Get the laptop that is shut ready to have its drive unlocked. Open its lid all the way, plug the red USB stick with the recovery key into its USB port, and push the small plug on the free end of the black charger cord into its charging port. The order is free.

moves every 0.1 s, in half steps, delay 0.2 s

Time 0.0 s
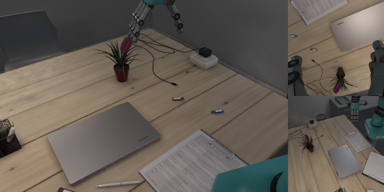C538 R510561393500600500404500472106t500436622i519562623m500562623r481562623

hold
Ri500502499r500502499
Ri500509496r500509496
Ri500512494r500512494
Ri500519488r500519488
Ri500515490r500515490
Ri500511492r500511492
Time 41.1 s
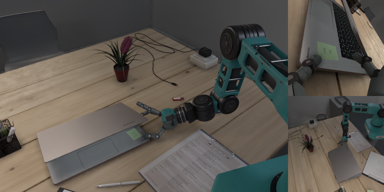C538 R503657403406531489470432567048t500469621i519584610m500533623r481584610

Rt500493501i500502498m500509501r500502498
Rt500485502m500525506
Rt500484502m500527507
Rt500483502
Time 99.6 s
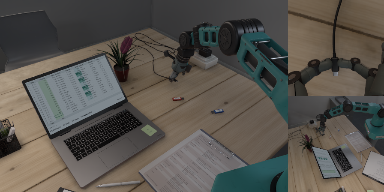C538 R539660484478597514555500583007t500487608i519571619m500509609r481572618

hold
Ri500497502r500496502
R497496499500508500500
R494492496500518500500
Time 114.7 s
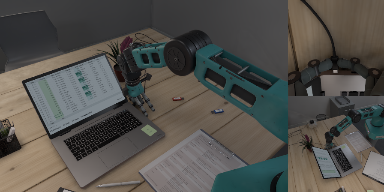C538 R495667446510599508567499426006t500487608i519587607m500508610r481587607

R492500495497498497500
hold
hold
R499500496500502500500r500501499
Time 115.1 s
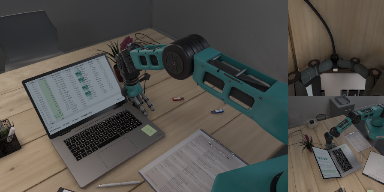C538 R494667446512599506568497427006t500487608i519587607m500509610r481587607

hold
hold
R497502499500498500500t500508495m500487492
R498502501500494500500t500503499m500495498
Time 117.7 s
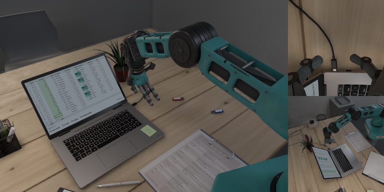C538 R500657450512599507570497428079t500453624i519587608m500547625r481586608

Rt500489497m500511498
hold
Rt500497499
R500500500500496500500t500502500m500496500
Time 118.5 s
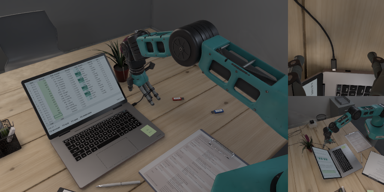C538 R499656450509599508577498436096t500443622i519587608m500554623r481586608

R494498496503452507500t500508500m500489500
R490500495501450508500t500506499m500489500
R489500494501450508500t500506499m500489500
R489502494501450508500t500506499m500490500
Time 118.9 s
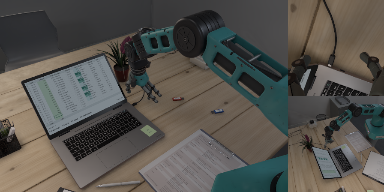C538 R497656449499599512596504472071t500454622i519587608m500540623r481586608

R488502496499450509500t500507500m500495500
R487504494498450507500t500508500m500496500
R486506492498450507500t500509500
R487506494497450508500t500501500m500493499
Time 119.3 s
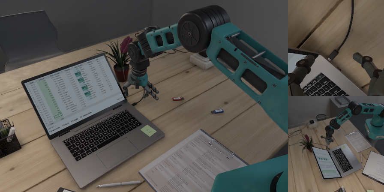C538 R495656448490599510599509505059t500460622i519587608m500533623r481586608

R488506496497450508500t500510499i500498502m500478495r500497502
R488506496496450506500t500498500i500499500m500501500r500500499
R490506497494450507500t500501500r500501499
R493508498494452507500t500503500m500506501r500502499
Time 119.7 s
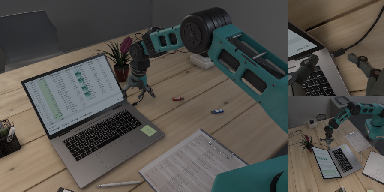C538 R492658446482598500588515546043t500465622i519585610m500524622r481585609

R495508498496454506500t500502500m500505501
R495508498495460504500t500502500i500502498m500503500
R498506501496472501500i500502498
R500504500498484501500i500504496
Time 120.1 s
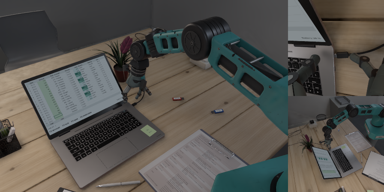C538 R490660446480598490568521570049t500466622i519582612m500531623r481586608

hold
R500500500498498501500
hold
hold
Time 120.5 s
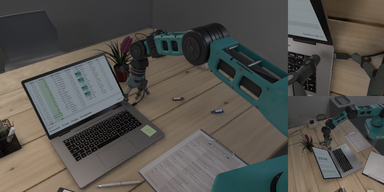C538 R490660446481597488564522573050t500467622i519582612m500532623r481586609

hold
R500508500
R499514498
R501516497
R501512497
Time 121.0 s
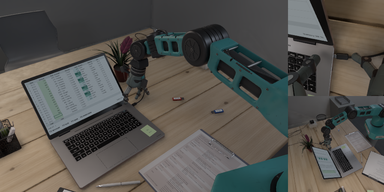C538 R490661446481597488564522573050t500467622i519582612m500532623r481586609

R502508495
R503502492
R502500493
R498500494
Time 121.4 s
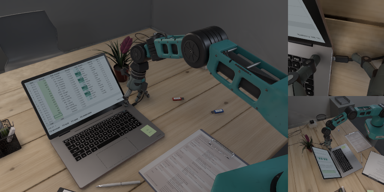C538 R491663445481597488564522573050t500467622i519582612m500531623r481586609

hold
hold
hold
R499504498500502500500
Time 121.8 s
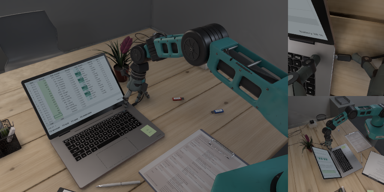C538 R491663444481597488564522573050t500467622i519582612m500532623r481586609

R499506496502504499500
R499508496
R499512498502502499500m500499501
R499516498501502497500
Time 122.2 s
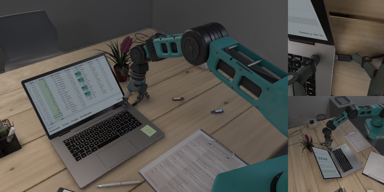C538 R491663444481598490566520573050t500467622i519582612m500532622r481586609

R499518496501500497500
hold
Rm500500502
Rt500501500
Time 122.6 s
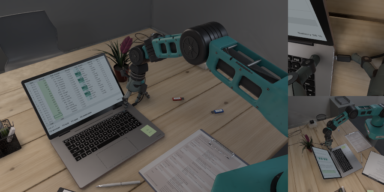C538 R491664444482598491566519573050t500466622i519582612m500531622r481586609

hold
Rm500501502
R499520496500502500500t500502500
R500522494499504498500
R500522494499506498500
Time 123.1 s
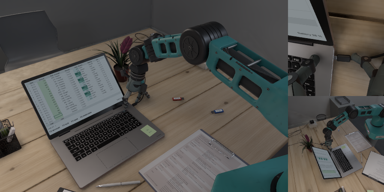C538 R491664444482598492567518572050t500466621i519582612m500531623r481586609

R502524493t500503501m500502502
R502524493499504498500
hold
hold
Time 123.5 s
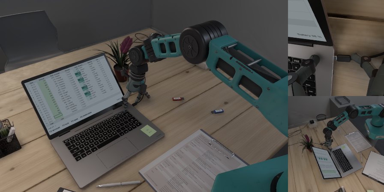C538 R491663444482598493569517571050t500466622i519582612m500531624r481586609

Ri500502498m500502501
Rt500503500i500504496m500499500
Rm500497500
R501524491501504497500t500507499i500503497m500489498r500499501
R499522492500504496500t500513498i500501500m500480496r500496503
R499522492t500518497i500498502m500474493r500494505
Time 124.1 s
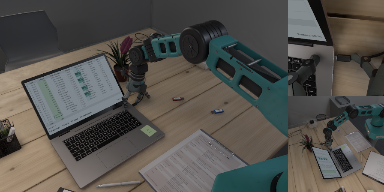C538 R491663444482598493569517570049t500466621i519582612m500530623r481586609

R499522492500502496500t500517497i500496503m500475493r500495504
Rt500514498i500495504m500481495r500495504
Rt500502501i500505495m500503500r500505496
Ri500505495m500504501
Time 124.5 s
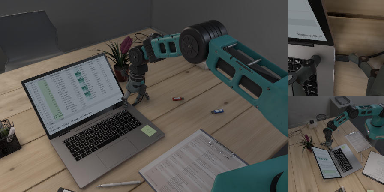C538 R490664443483598493570517569043t500468621i519580614m500526622r481581613

Rt500502502i500507494m500504501
Rt500502502i500507494
Ri500505496m500499500
Rt500506500i500501499m500491498r500499500
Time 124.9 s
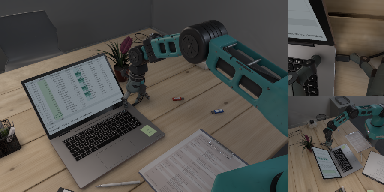C538 R490663443482598493570518569046t500469621i519583612m500529623r481585609

Rt500508499i500497502m500487497r500498502
R500524494504502494500t500509499i500496503m500486497r500496503
Rt500510499i500495504m500485497r500495504
Rt500511499i500495504m500484497r500495504
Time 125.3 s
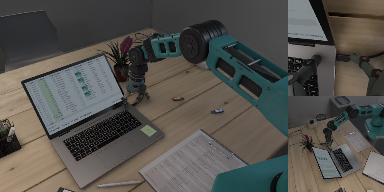C538 R490663443482598493571518569044t500469621i519584611m500528622r481584610

Rt500512499i500495504m500482496r500495504
Rt500513499i500494504m500481496r500494504
Ri500494504m500482496
Rt500508500m500490499
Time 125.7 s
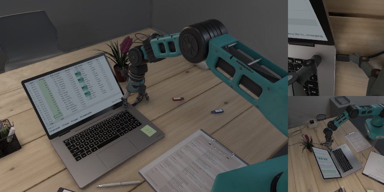C538 R490663443483598494571517568043t500469621i519577616m500527622r481578615

R500524494t500507500i500499501m500492499r500498501
Rt500506500i500501499r500499501
R500518496t500504500i500504497m500495499r500502499
R500512496t500500501i500508494m500501500r500504497
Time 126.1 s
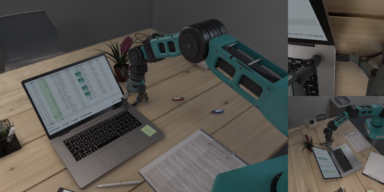C538 R490663443483598494571517568044t500469621i519574618m500528623r481576616

R501504497t500497501i500511492m500505500r500505496
R502496499t500496501m500506500r500509493
R502484499i500505496m500506500
R506470500m500506500
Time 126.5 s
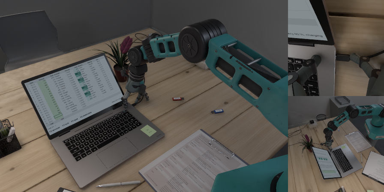C538 R491663443484599494571516568048t500467621i519584610m500530623r481581612

R515458501t500499500m500502500
R524452501
R524460501m500499500
R517472500
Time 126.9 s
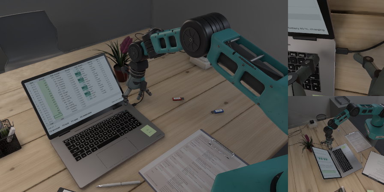C538 R494655443485599495571515568055t500465622i519586609m500535623r481586608

R511486500
R504494500
hold
hold
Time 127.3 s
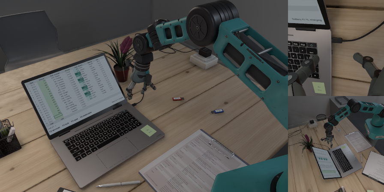C538 R496651443485599495571515568054t500465622i519586609m500534623r481586608

hold
Rt500496502m500504502
Rt500486503m500513503
Rt500477501m500522501
Rt500478500m500523499
Rt500482498
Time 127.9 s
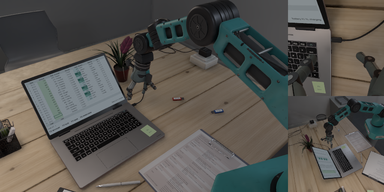C538 R496651443485599495571515568078t500454624i519586609m500547626r481586608

Rm500508498
Rt500495498
hold
R500500500500498500500t500500499m500499500
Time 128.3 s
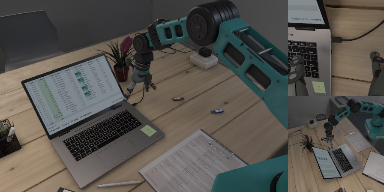C538 R496651443485599495571515568106t500437623i519586609m500562623r481586608

R505494502499490496500t500504499m500495500
R515488505497480493500t500508500m500492500
R531490509496470489500t500510500m500490500
R549494515496462484500t500510499m500490499
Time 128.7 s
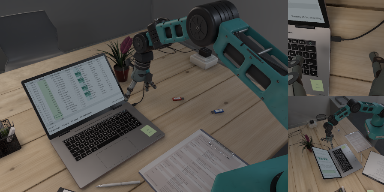C538 R498650444488599493566514574101t500441622i519586609m500557624r481586608

R559502518498462484500t500509499m500490499
R562510517499466486500t500507499m500490496
R564514516499470487500t500506500m500489493
R563516518500472489500t500506498m500489490
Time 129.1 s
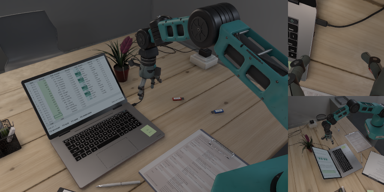C538 R510650447501599489545509589077t500452622i519586609m500544622r481586608

R563516518500474489500t500507495m500490489
R562520517502474489500t500508492m500490492
R560520517504472488500t500509490m500490496
R560522515503468486500t500510490m500491499
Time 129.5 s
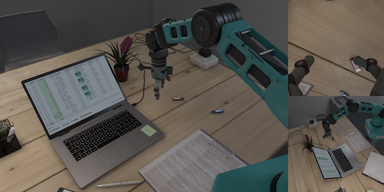C538 R524654451511599490527506596055t500459618i519586609m500530610r481586608

R555528515503464486500t500509493m500495500
R548530513505464485500t500507496m500497500
R535528508506468487500t500506499
R519522504505476490500t500506500m500499500
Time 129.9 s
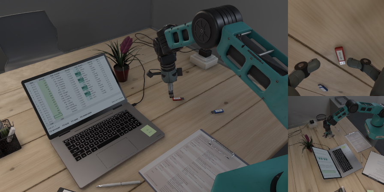C538 R537660455524597499499502600035t500472608i519586609m500522609r481586608

R507512502502486495500t500506500
Rt500504500
hold
hold
